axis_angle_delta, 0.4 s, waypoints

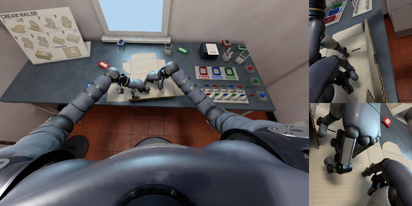R 525 -41 774, 1 1 -100, 51 86 1, 68, tips 15 -11 122, 15 101 125, 6 44 75, -10 40 67, -21 39 60. L 453 36 782, -20 -10 -97, -22 97 -5, 27, tips 16 -17 106, 16 -76 107, 6 -43 74, -10 -40 66, -21 -39 60. Base. Camera 108 -7 1385, 43 -5 -90, -12 -99 0

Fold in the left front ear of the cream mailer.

right position: -0.4 -0.3 -1.5; rotation: -0.46 0.87 -0.16 0.9; gripper: 5.4; thumb: 0.5 0.3 0.1; index: 0.1 -0.9 0.2; middle: 0.0 0.0 0.0; ring: 0.0 0.0 0.0; little: 0.1 0.0 0.1
left position: -0.2 -0.2 0.1; rotation: -0.20 0.63 -0.75 1.3; gripper: 2.7; thumb: 0.0 0.0 0.0; index: -0.1 0.0 0.0; middle: 0.0 0.0 0.0; ring: 0.0 0.0 0.0; little: 0.0 0.0 0.0
base: 0.0 0.0 0.0
